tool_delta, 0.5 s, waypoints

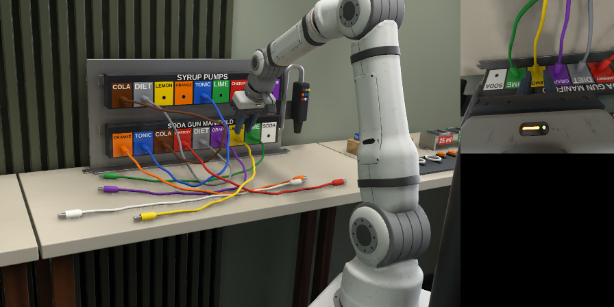R 51 317 1328, -22 88 43, -88 0 -47, 24. Base. Camera 421, 1 28 96, 100 -5 0

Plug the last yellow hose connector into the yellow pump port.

R584582354473500450500
